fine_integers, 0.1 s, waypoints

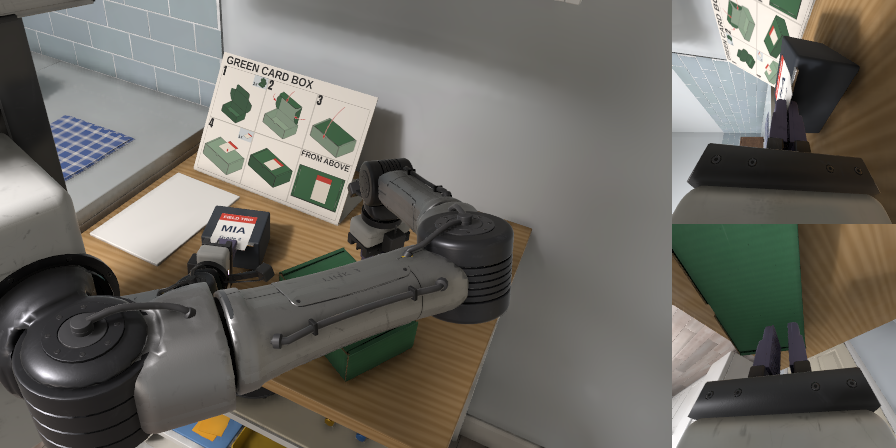R 580 -100 147, 0 0 -100, 98 -18 0, 14. L 455 172 80, 78 61 -13, -10 -8 -99, 0. Base. Camera -54 -564 838, 59 52 -62, 70 -71 7
58002,-9987,14747,-24162,-20050,-4,1354,45543,17157,7981,-15731,7692,-6768,43,0,0,0

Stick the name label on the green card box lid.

57942,-9970,14721,-24163,-20051,-3,1354,45489,17080,7805,-15746,7777,-6677,0,28,7,-3
